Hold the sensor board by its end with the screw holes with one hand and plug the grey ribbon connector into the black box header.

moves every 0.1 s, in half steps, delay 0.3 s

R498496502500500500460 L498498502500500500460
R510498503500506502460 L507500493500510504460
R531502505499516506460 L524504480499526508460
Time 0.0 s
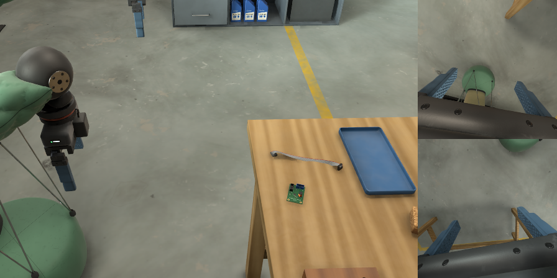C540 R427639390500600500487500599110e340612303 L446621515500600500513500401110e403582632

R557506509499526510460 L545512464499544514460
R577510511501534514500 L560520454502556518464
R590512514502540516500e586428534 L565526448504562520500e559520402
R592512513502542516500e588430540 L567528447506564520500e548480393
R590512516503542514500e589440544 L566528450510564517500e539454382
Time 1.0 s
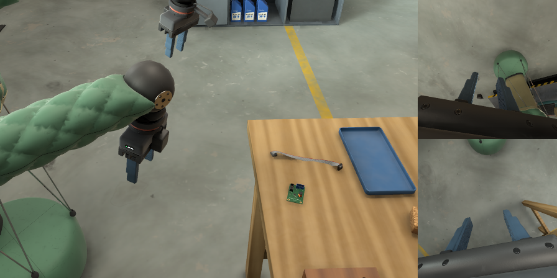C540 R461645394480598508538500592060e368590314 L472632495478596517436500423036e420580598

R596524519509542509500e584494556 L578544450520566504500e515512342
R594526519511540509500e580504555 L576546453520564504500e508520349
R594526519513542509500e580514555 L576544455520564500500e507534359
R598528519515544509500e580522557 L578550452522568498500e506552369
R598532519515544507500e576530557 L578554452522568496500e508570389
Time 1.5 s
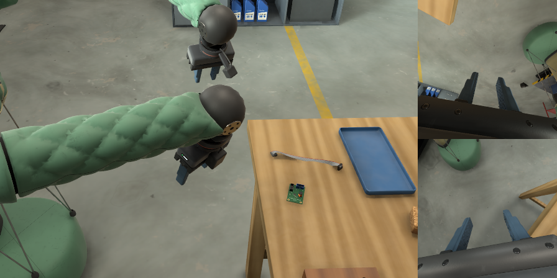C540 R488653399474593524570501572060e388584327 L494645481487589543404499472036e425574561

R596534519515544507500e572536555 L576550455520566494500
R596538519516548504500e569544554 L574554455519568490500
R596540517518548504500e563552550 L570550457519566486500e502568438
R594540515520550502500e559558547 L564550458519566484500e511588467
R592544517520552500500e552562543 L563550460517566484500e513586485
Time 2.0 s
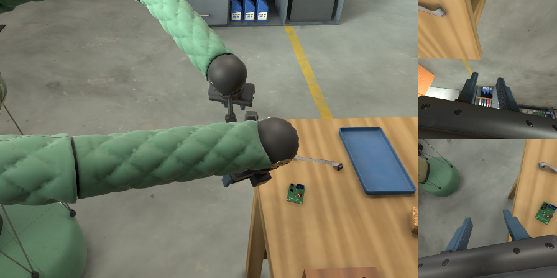C540 R515662404480587546592501539060e404588340 L515660468518579558405499532036e426583534

R588548516520554498500e544566538 L559552462514566483500e512578501
R582550512522554496500e535566531 L553546463512566481500e511566511
R565544508520546494500 L539540468508558483500
R545532506514536495500 L528528475507546485500
R526516504510524495500 L515518485503530490500
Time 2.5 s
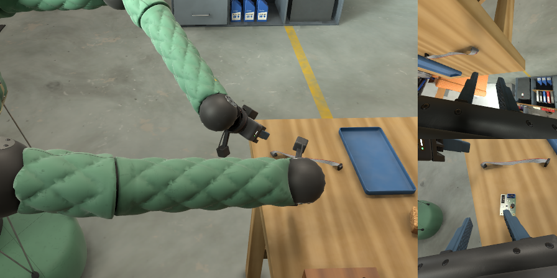C540 R540675408504576565600501493060e415599348 L533674457559566546439499579036e428596530

R508502501504512498500 L503506494499514494500
R498498500
hold
R498496502
hold
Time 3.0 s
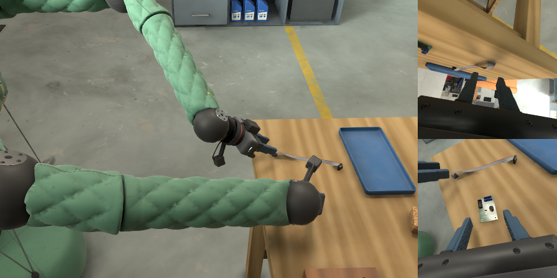C540 R549682409521570569596501471060e416607349 L538680452576558529464500593036e429601534

L498496502
R494492503 L496494504
R494490505 L496492504
hold
hold
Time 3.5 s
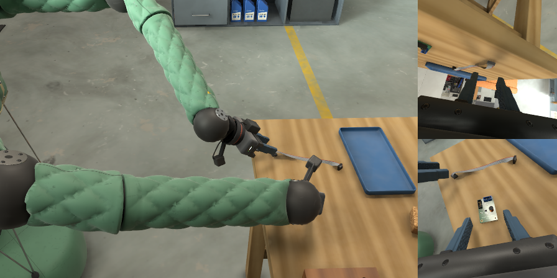C540 R549682409521570569596500470060e416607349 L538680452576558529464500593036e429601535

hold
R498506504 L502512504500496500500e502552478
R501516508502500498500 L507524507500492500500e502574478
R501522512 L509530509500492500500e501574472
R501520510500500500500 L509526507
R499512510 L507518507
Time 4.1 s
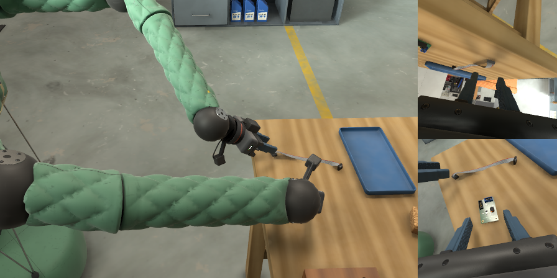C540 R549682409521570569596500470060e416607349 L539681452576558530463500593036e430602535

R497510508 L505514508
R499504506 L503506506
hold
L498498502
R498496502500500500475 L498498502500500500471
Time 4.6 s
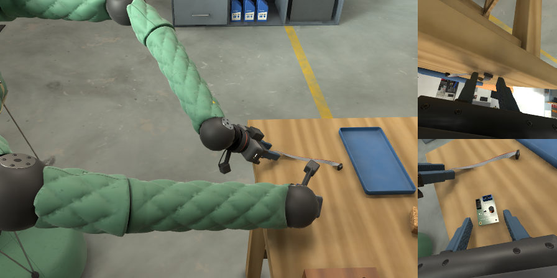C540 R550688412521569569596500471060e418610350 L541688454574558532460500592036e430611534

hold
hold
R496496502
hold
hold
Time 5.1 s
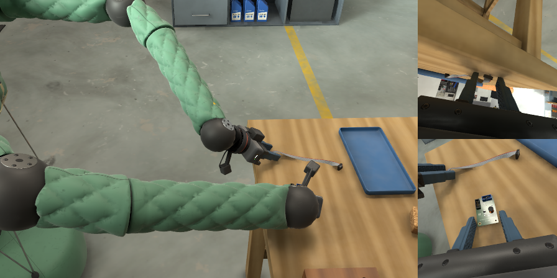C540 R550689412521569569596500470040e418610351 L542689454574558532460500592017e430611534

hold
R496492500 L496492500
R496490500 L496484500
R498486502 L498476502
R498484502 L498472502
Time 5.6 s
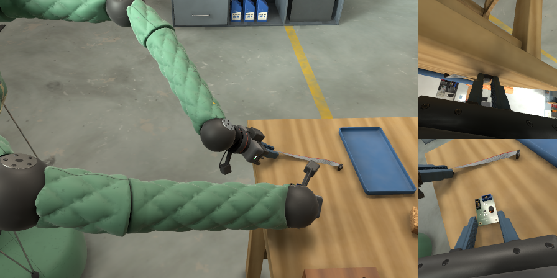C540 R550689412521569569596500471039e418610351 L542689454574558532460500592016e430611534

R496484502 L496472502
R496486500 L496476502
L498484502
R498494502
hold
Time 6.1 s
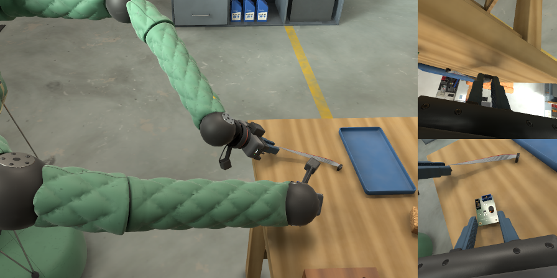C540 R550686412521569569596500471039e418609350 L542683454574558532460500592016e430609535

hold
hold
hold
R493492507500510500500 L498494502490496501500
R489492513500520500500 L500494500480492500500
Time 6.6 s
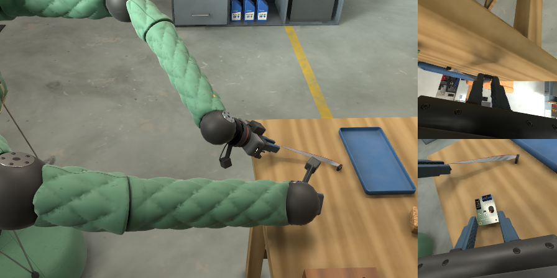C540 R550686412521569569596500471039e418609350 L542683454574558532460500592016e430608535

R486490521500528498500 L502492500468490501500
R483490528498532500500 L504492498458488502500
R479492530498534500500 L506492499450484505500e504536516
R477492532500534500500 L504494496446480507500
R477496530500536500500e501472506 L504492496447478509500
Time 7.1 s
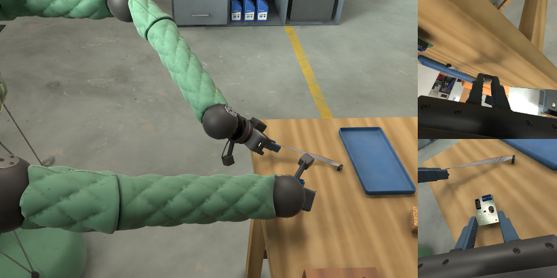C540 R548685416534569564588500453039e413604345 L543682453572565524453519586016e431610540

R477496530500534500500e507466515 L503492492447476513500
R475498533500534500500e515452529 L503492492447476515500
R477496532500534500500e525434548 L501492490451476515500
R480496524498526500500e527448548 L499492494463482512500
R486496517498518500500e523476536 L500494496475486508500
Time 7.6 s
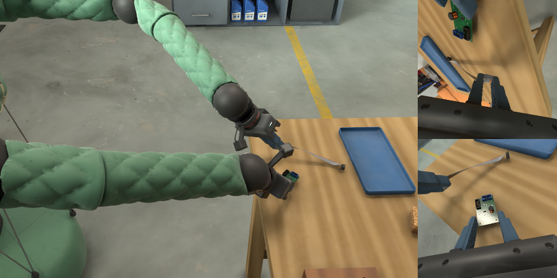C540 R542685423551569552571500430039e410593344 L544681451563578505436548560016e432615547

R487500511500514502500e516506517 L500494496481490508500
R487500513500514502500e513524505 L497496492483490508500
R483504512498514502500e510532497 L498496496483490508500
R483508508498516500500e510530497 L498492496483490508500
R489496515500518498500e514530503 L498492496479488510500
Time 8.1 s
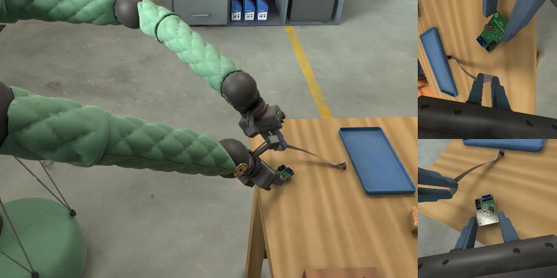C540 R539685428560569541556501417039e412576353 L545680449555583491424555535016e432621551

R489500515500520500500e512540497 L497492492473484515500
R487502515502522498500 L497494492471480517500
R489502513502522498500e506566483 L497494490468478521500
R491502509500520498500e509568487 L497492486460472528500
R495500507500514500500e512554497 L497492484459470532500
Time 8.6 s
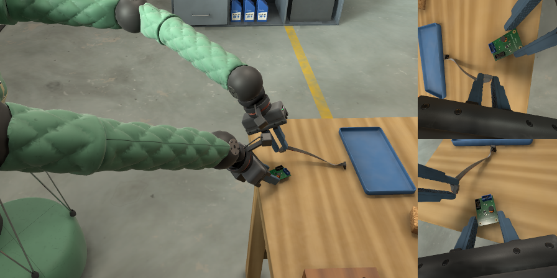C540 R537687430565570530542500409039e411581350 L545679447548585481415551514016e432625552

R494502505500510500500 L494494482461470534500
R496502504e513530507 L494492482463470536500
R496502502e511530505 L493496485467472537500
R496502500 L488508483475478531500
L484522481484484520500
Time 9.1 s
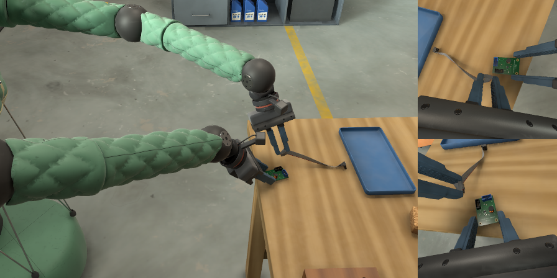C540 R535688431569569521529500404039e410594344 L545678443532587462406525477016e431632549

L485526487491492511500
R498498502 L487520491496498502500
L492510497
hold
L498494502500500500500
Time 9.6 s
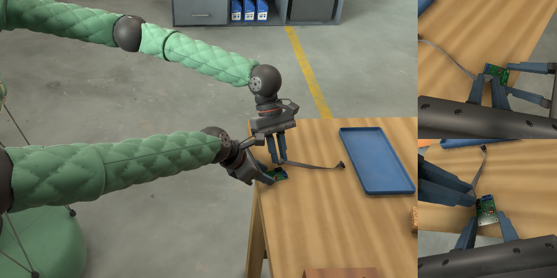C540 R535689431569569521529500404039e410597343 L543683439521585451408500461016e430638544

hold
hold
L496496502
hold
hold
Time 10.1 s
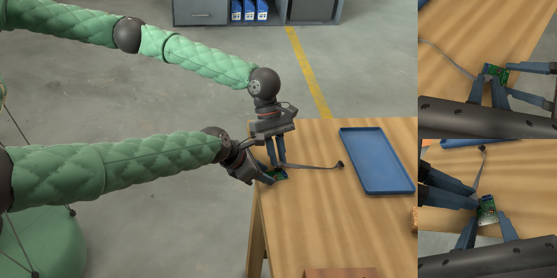C540 R535689431569569521529500404039e410597343 L543684438521584451408500460016e430639543

hold
L494494503
hold
hold
hold
L496496502500506504500
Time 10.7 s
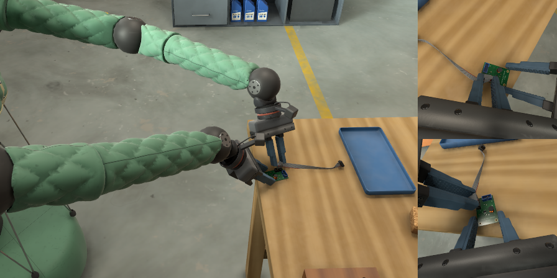C540 R535689431569569521529500404039e410597343 L542684438522584451408500460016e430639544

L494496503501512508500
L492496503501512506500
L494498505500508504500
L496498504
L496500502
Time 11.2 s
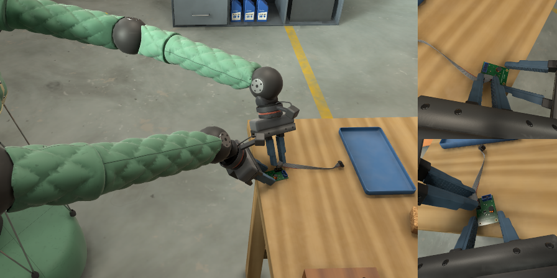C540 R535689431569569521529500404039e410597343 L542684438517585450407498464016e429639541

L494502503
L494500503
L496500502
L496500502
L496502502
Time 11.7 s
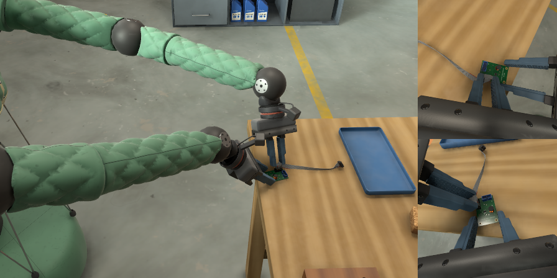C540 R535689431569569521529500404039e410597343 L542686438513585450405496468016e429639539

L496502502
hold
hold
L496506502
L496512500
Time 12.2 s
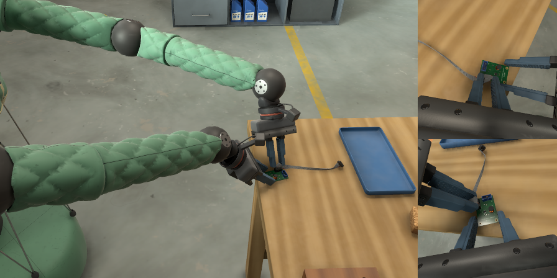C540 R535689431569569521529500404039e410597343 L542686438514585450405496468016e429639539

L496514500
L496516500
L496520500504500502500
L496520500
L496518500
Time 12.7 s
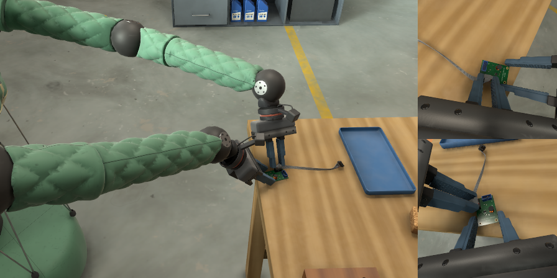C540 R535689431569569521529500404039e410597343 L542687438514585449405496468016e429640539

L496520500
hold
L496518500
L496512500e492492457
L496506502502500502500e492490463
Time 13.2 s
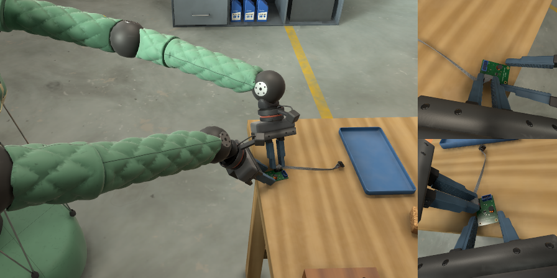C540 R535689431569569521529500404039e410598344 L542688438514585449405496468016e429640537

L496500502e493492465
L496494502500500500500e495494468
L496492502
hold
L494494503
L494496503
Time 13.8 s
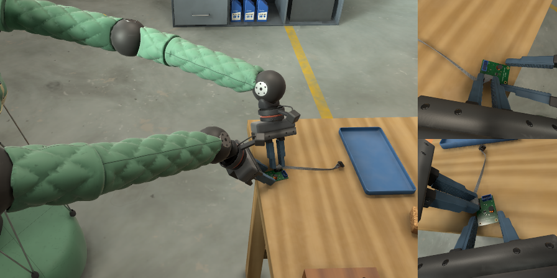C540 R535689431569569521529501404039e410598343 L542688438514585450405496468016e429639538

hold
hold
L494498503500500500510
L494498503500500500506
hold
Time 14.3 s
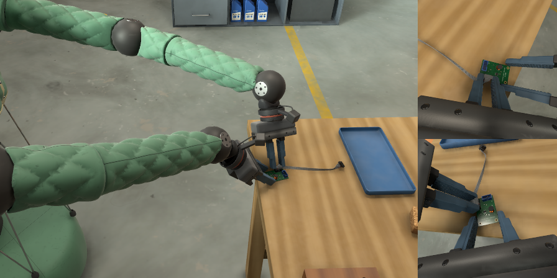C540 R535689431569569521529500404039e410597343 L542688438514585450405496468016e429639539

hold
L496494502
L496492502
L496480504
L495464511
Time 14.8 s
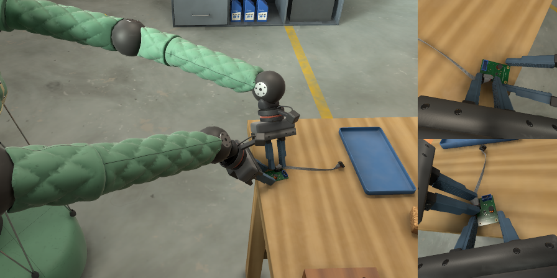C540 R535689431569569521529500404039e410597343 L542688438514585450405496468022e429639539

L500442518
L506424526
R496498502500500500515 L511412529
L513412527
L510426523
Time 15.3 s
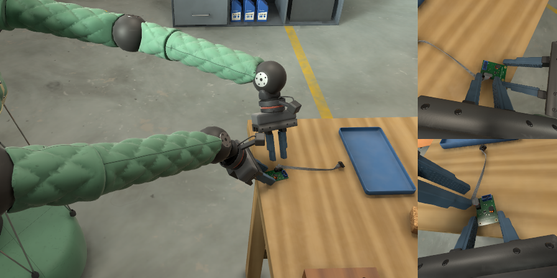C540 R535689431569569521529500404039e410597343 L542680440514585450405496468022e430636541

L508440517
R496488500e509510507 L501464512e496472462
R492474499e500518496 L499482506
R484454498e491510489
R478438496e487490489 L494496503
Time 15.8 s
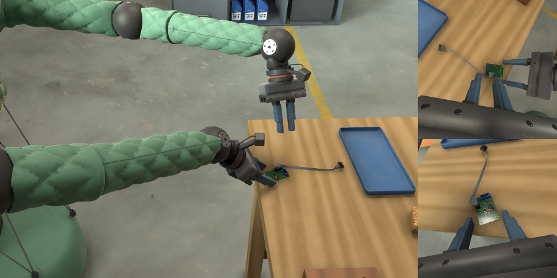C540 R535689431569569521529500404054e410598343 L546661446514585450405496468022e431626542

R473432494
R469434495
R471444495
R480456496
R486474499e502490504
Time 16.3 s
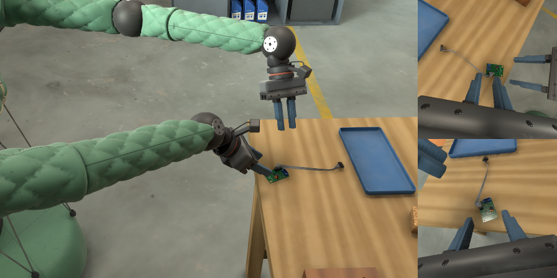C540 R530676430569569521529500404054e404596338 L546661446514585450405496468022e431625543

hold
L496496504
hold
hold
R496494500
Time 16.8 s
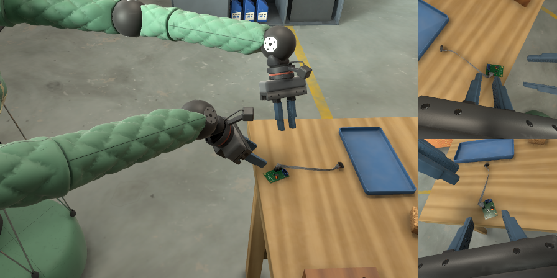C540 R527668429569569521529500404054e400593334 L546661446514585450405496468022e431624543

hold
hold
hold
R498498502
hold
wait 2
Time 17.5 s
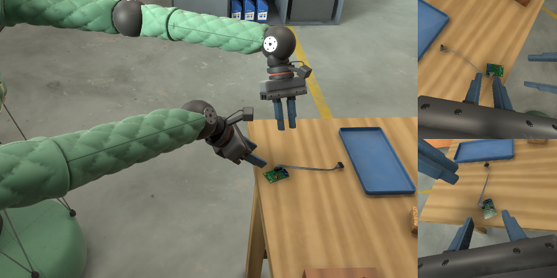C540 R527668429569569521529500404054e399593334 L546661446514585450405496468022e431624543

hold
hold
hold
hold
hold
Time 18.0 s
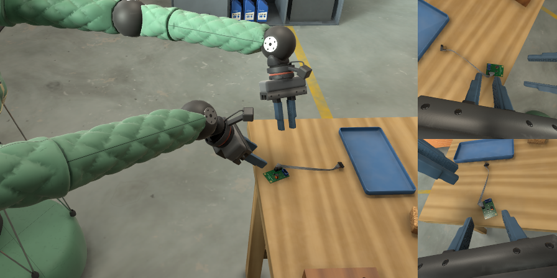C540 R527668429569569521529500404054e399593334 L546661446514585450405496468022e431624543

hold
hold
hold
hold
hold
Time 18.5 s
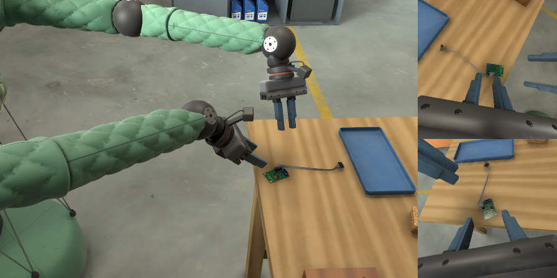C540 R527668429569569521529500404054e399593334 L546661446514585450405496468022e431624543

done
